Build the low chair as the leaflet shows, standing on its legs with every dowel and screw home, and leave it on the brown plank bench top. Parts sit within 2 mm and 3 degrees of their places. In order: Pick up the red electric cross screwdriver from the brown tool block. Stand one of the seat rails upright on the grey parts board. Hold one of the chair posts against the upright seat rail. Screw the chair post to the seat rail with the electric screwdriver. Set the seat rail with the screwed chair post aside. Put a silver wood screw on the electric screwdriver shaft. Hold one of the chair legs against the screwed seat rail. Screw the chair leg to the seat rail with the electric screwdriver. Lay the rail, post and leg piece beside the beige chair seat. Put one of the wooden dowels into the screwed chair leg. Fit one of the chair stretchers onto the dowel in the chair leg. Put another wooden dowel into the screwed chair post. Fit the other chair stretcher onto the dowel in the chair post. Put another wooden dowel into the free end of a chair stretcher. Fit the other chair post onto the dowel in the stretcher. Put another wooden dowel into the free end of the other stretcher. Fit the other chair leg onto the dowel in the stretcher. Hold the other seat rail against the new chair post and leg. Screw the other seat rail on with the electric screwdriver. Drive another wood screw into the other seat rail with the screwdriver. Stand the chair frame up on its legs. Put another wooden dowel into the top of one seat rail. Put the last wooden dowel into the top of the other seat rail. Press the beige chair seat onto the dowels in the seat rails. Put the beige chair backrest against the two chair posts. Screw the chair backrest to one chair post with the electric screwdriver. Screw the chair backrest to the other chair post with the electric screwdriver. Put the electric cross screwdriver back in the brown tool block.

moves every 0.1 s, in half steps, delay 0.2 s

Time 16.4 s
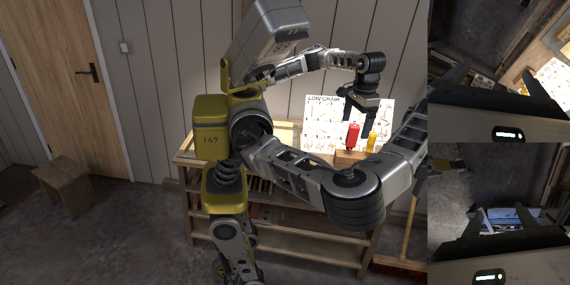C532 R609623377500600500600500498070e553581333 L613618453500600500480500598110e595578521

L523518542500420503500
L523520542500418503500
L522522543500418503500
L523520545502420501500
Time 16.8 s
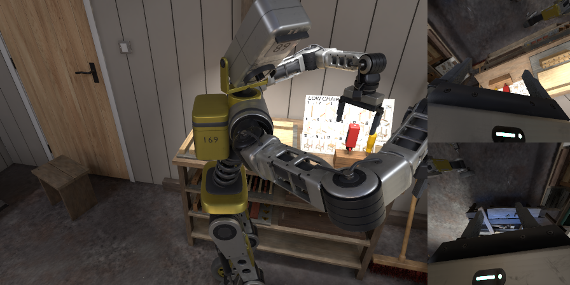C532 R609623377500600500600500498070e553581333 L617622462497600499428499569110e593580529

L525520546502420501500e487500535
L526520547500420500500
L526520547500420500500
L526522547500418503500
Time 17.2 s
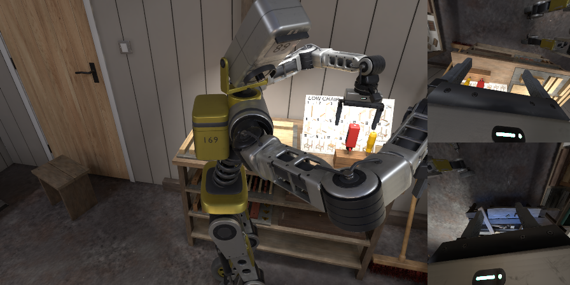C532 R609623377500600500600500498070e553581333 L623627472497600498401498514110e591581537

L526522547500418503495
L526522547502420501500
L525520549502422501467
L526520547502426501500
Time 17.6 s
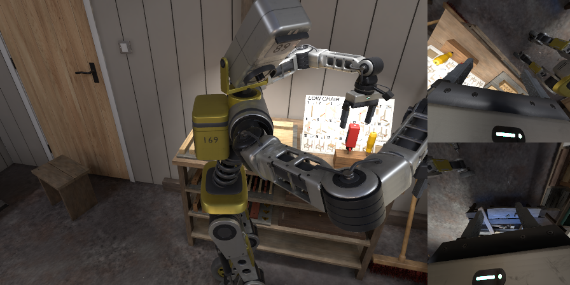C532 R609623377500600500600500498070e553581333 L629632482498600497411496454105e588583543

L526520544502428501500
L526520547502426501500e490502518
L526520550502422501500e488498518
L528520551500420500500
